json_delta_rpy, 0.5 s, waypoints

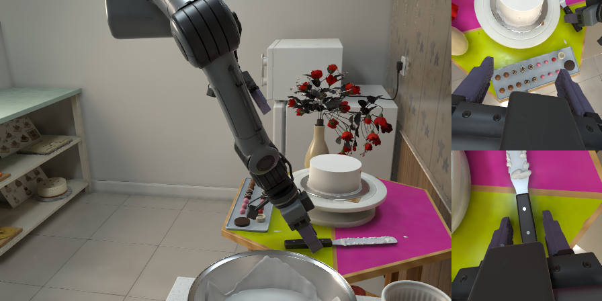R 385 -407 19, 51 -1 -86, -2 -100 1, 46. L 289 -93 250, 47 -43 -77, -67 -74 0, 94. Base. Camera 150 -1261 553, 4 94 -33, 100 -5 -3

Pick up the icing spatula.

{"right": {"position": {"x": 0.0, "y": 0.1, "z": 2.0}, "grip": 0.00}, "left": {"position": {"x": 0.2, "y": -0.1, "z": 0.3}}, "base": {"forward": -0.2, "left": 0.0, "turn_left": 0.0}}
